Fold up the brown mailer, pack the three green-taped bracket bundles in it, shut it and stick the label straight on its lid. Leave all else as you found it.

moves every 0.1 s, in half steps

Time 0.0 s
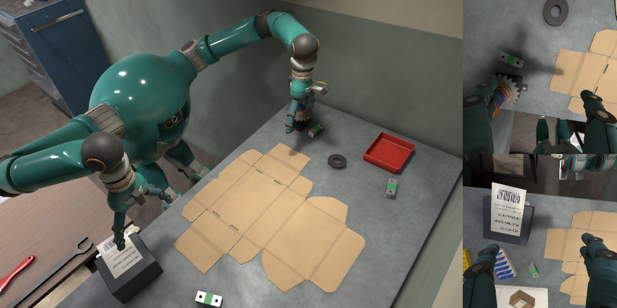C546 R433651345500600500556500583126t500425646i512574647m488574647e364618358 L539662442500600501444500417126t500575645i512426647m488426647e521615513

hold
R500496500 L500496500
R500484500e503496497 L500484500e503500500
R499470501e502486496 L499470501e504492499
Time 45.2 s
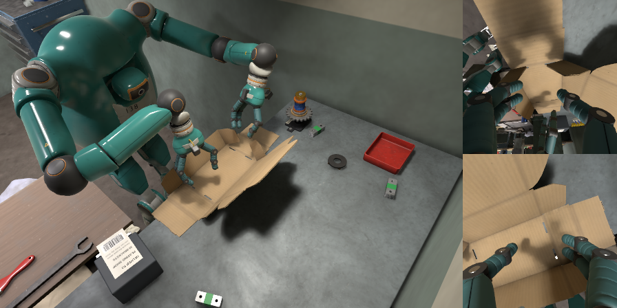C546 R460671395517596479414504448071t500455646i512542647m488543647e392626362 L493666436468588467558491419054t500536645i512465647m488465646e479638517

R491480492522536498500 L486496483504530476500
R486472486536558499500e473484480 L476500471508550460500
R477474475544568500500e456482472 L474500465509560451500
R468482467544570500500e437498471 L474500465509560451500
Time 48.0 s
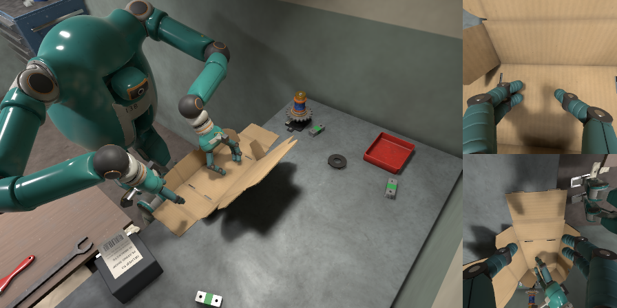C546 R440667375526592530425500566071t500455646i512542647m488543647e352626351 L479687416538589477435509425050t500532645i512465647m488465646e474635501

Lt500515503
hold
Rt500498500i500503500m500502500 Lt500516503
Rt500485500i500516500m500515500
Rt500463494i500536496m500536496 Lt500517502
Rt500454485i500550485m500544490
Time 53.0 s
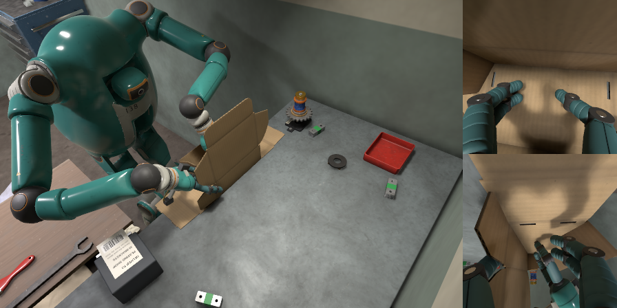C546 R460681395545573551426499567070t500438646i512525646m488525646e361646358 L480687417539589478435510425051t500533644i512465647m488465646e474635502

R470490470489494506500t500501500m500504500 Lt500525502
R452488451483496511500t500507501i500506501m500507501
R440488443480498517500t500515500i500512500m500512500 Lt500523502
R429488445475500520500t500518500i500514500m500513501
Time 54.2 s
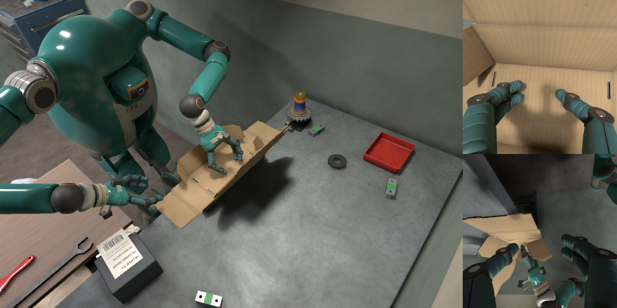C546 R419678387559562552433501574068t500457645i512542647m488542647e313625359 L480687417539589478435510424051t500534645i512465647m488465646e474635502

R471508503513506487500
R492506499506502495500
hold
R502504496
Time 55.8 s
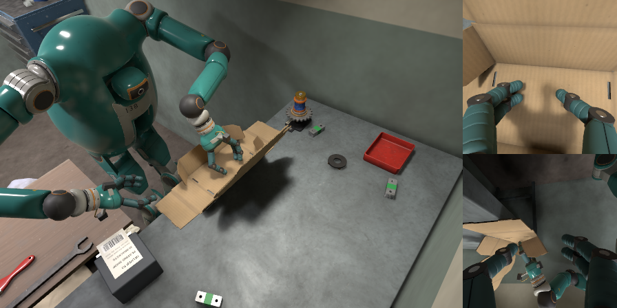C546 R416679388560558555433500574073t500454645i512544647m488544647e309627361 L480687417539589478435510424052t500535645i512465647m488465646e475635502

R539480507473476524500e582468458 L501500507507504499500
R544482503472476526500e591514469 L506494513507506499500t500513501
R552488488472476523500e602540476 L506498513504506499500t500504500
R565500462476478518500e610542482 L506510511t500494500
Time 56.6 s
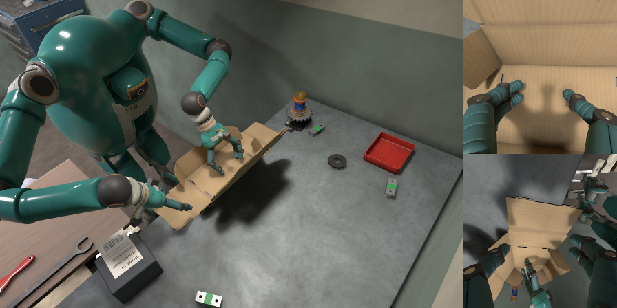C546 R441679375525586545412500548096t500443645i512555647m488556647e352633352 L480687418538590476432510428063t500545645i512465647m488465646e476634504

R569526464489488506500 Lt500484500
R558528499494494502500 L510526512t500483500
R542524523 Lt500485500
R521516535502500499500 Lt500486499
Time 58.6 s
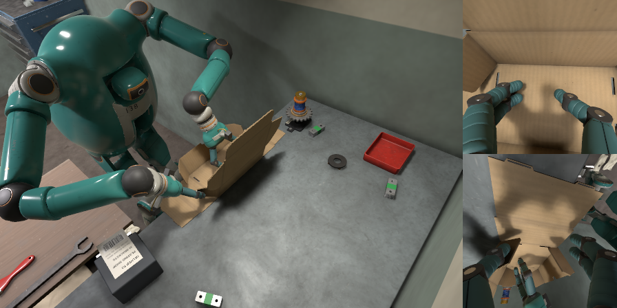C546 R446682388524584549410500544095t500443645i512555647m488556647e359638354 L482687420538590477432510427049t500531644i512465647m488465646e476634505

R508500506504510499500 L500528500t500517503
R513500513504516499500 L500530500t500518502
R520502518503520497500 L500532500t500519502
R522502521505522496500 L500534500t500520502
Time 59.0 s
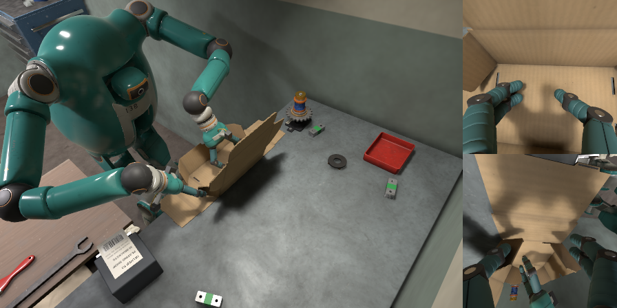C546 R449682391531583547416500554094t500444645i512555647m488556647e358639355 L482687420538590477432510427050t500532644i512465647m488465646e476634506

R523500522507524496500t500499500 Lt500521502
R526500522509522495500
R530502524508516494500 Lt500522502
R533502525508510494500 L497534500
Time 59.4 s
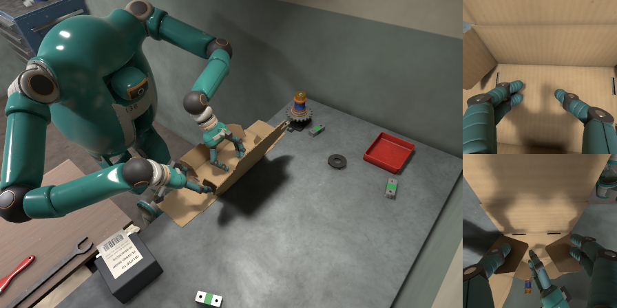C546 R454682396541579546425500566095t500444645i512555647m488557647e358642356 L482687420538589476432510427050t500532644i512465647m488465646e476635506

R537500526508506494500t500499500
R539500525508504494500 Lt500523502
R535500523
R528502518502500499500t500499500
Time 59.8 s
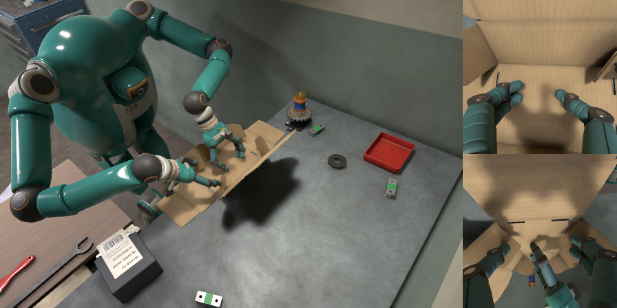C546 R461682402546575548427500569095t500443645i512555647m488556647e363645358 L482687420538589476432510427051t500533644i512465647m488465646e476635506

R521502513 Lt500523502
R514502507
R506502498
R493500485 Lt500524502
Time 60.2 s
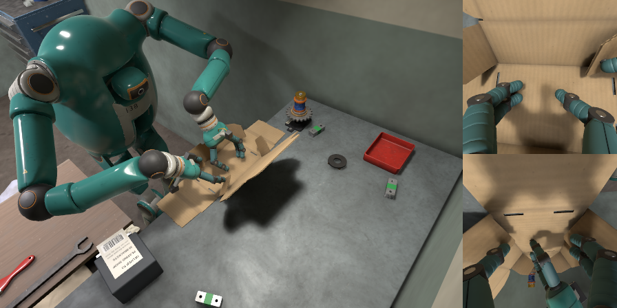C546 R464682404546575548427500569095t500443646i512555647m488556647e366646359 L482687420538589476432510427051t500533644i512465647m488465646e476635506

R476496468497500503500 L497534497
R460494455494500505500t500507500i500493500m500493500 L493534495
R448492447490500510500t500512500i500488500m500488500 L490534490
R437490443483500517500t500511500i500488500m500488500 L486532486
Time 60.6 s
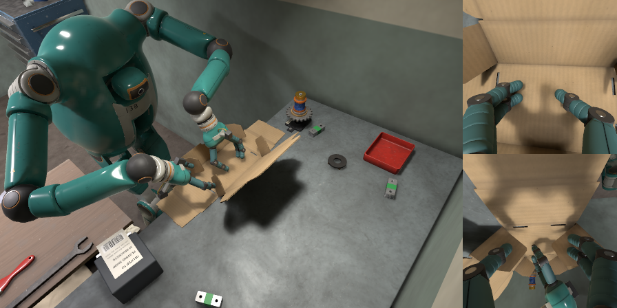C546 R456680396543579545428500569083t500449646i512549647m488549647e358641356 L482687420538589477432510427050t500532644i512465647m488465646e476635505

R427488443477500522500t500507500i500495500m500495500 L482530481
R422490453481502518500t500498500i500498500m500498500 L480530482t500526503
R419496474497506503500t500509500i500488499m500489499 L481530487
R418504495513508487500t500501500i500498500m500498500 L484530490t500526502
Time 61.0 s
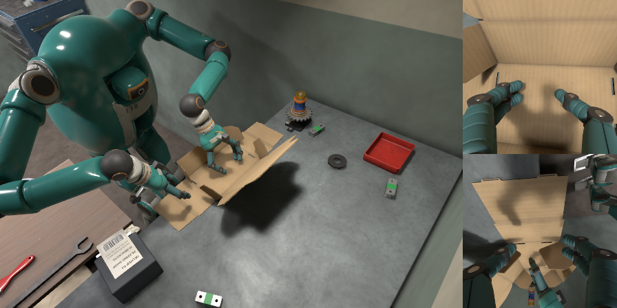C546 R441678387535587534428501570073t500454646i512543647m488543647e345630352 L480687417538589477433510427050t500532645i512465647m488465646e475634502

R421510511525510474500t500499500i500499500m500499500e368448510 L485530491
R427512519533512468500t500499500i500504500m500504500e379424517
R438510520531512469500e404434522 Lt500527501
R446512516528510471500t500501500e422462525
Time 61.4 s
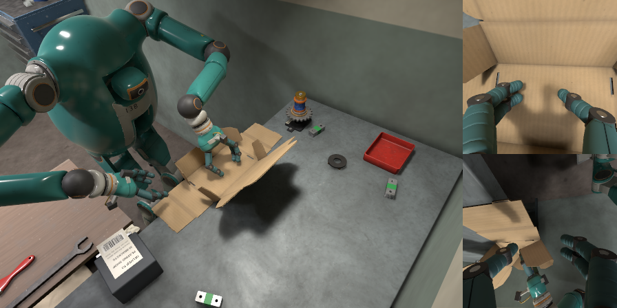C546 R422679391556569547435501576068t500456646i512541646m488541646e320617355 L478686416538589476432510427057t500540646i512465647m488465646e474634501

R455510511524508475500e432496528 Lt500518500
R469510507514506483500 Lt500513501
R484506503508504491500 Lt500507501
Lt500502501
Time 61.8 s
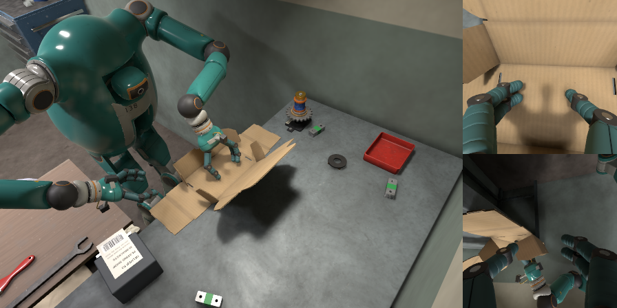C546 R415680394566555551439501579068t500457646i512542646m488542646e308618360 L478686415537589475432508427068t500550646i512465647m488465646e474634501

Lt500498501
Lt500496501
Lt500493501
Lt500492501
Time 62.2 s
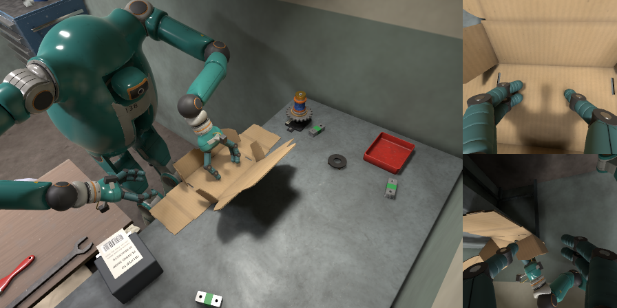C546 R415680394567555551439500579068t500457646i512542646m488542646e308618360 L477687415537589475432508427065t500548646i512465647m488465646e474635501

Lt500490501
Lt500489501
Lt500488500
R501500502 Lt500487500
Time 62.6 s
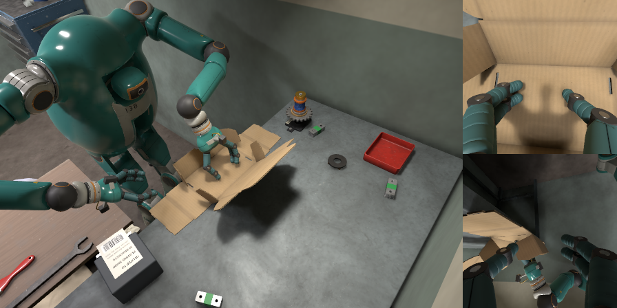C546 R415680394566555551439500579068t500457646i512542646m488542646e308619360 L477687414537589475432507427062t500544646i512465647m488465646e474635501

Lt500486500
Lt500485500
R503502500 Lt500484499
Lt500483499
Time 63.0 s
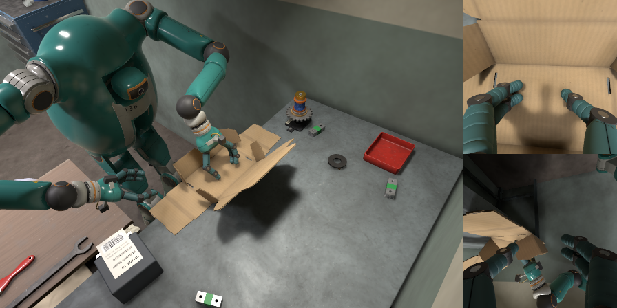C546 R415680394566555551439500579068t500457646i512542646m488542646e308618360 L477687414537589474432507427060t500542646i512465647m488465646e474635501

Lt500482499
Lt500484499
hold
Lt500489499
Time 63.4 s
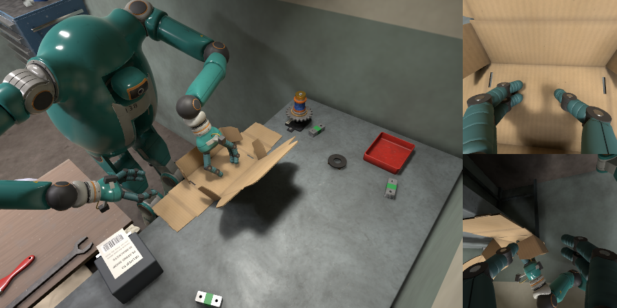C546 R415680394566555551439500579068t500457646i512542646m488542646e308618360 L477687414537590475432508427049t500531645i512465647m488465646e474635501

Lt500495500
Lt500500501
Lt500504502
Lt500507502
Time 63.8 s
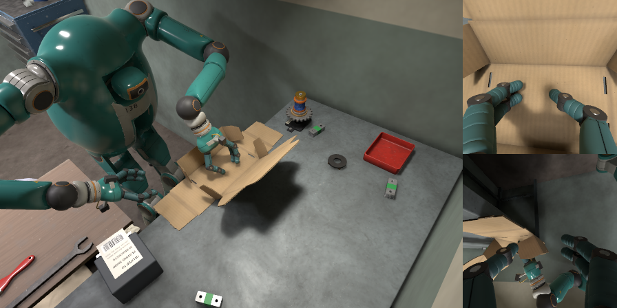C546 R415680394566555551439500579068t500457646i512542646m488542646e308618360 L477687415538589477432511427041t500523643i512465647m488464646e473634500

Lt500510503m500502501
Lt500513503
Lt500515503
Lt500516503
Lt500517503
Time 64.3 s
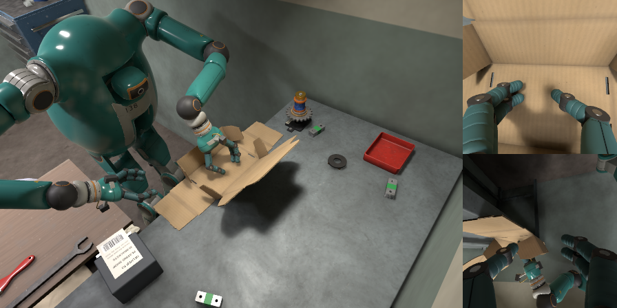C546 R415680394566555551439500579068t500457646i512542646m488542646e308618360 L478687416539589478432511427043t500526643i512465647m488467647e474634500

Lt500519503m500498500
Lt500520503
Lt500521503m500497500
R501506502502500499500 Lt500522503m500497500
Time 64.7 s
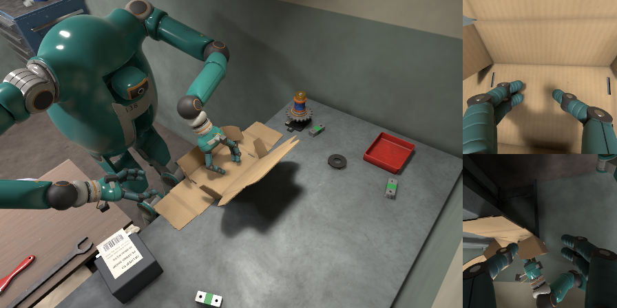C546 R415680394566555551439500579068t500457646i512542646m488542646e308618360 L478687416539589478432511427046t500529643i512465647m488466647e474634501

R501520517505502493500 Lt500522503m500499500
R501538536508506491500 Lt500523503
R502558550511510485500 Lt500524504
R507572549512510483500 Lt500525504
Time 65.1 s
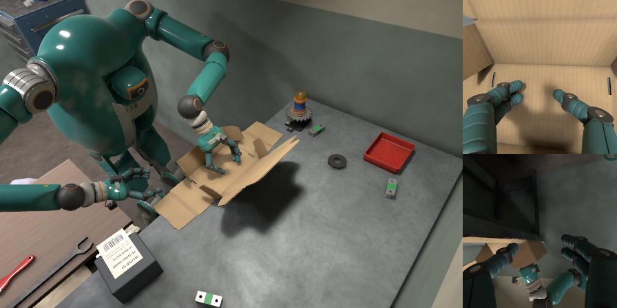C546 R415689403574545551443500582068t500457646i512542646m488542646e306630364 L478687416539589477432511427048t500530643i512465647m488465647e474634501

R516578529510512487500 Lt500525503
R529568507507512489500 Lt500526503
R542544488505508493500
R549518478502506496500 Lt500527502
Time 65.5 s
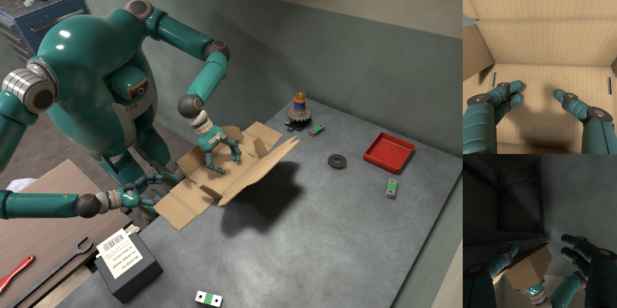C546 R422701404580537547449501586068t500457646i512542646m488542646e306651373 L478687416539589477432511427049t500531644i512465647m488465647e474634501

R542492476499504496500
R530476480493500495500 Lt500527502
R514464486484494493500 Lt500528502
R504460492474490490500
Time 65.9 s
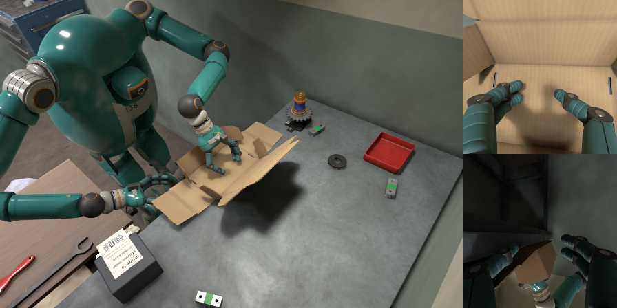C546 R428695401581537546448511585068t500457646i512542646m488542646e311650369 L479687416538589477432511427050t500532644i512465647m488465647e474634501

R501468492463484486500
R504476492453480484500t500504499i500496500m500496500 Lt500528501
R506480492450476484500t500507499i500495500m500495500
R512484493449476485500t500516498i500488499m500488499 Lt500528501
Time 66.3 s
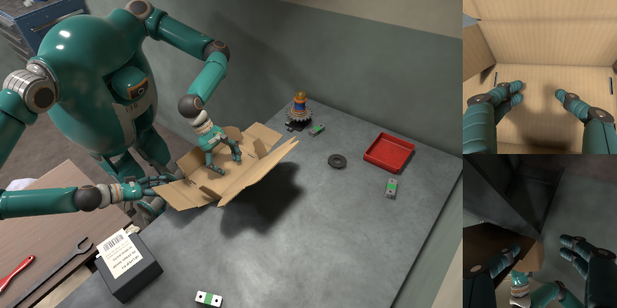C546 R428690400578543545438544566059t500462645i512538646m488538646e313642364 L479687416538589477432511427051t500533644i512465647m488465647e474634501

R518486493449474485500t500523495i500482497m500482497
R521486493449472488500t500500501i500498501m500498501
R527484498449472488500i500504501m500504501e542468473
R534482503450472489500t500487503e545484479
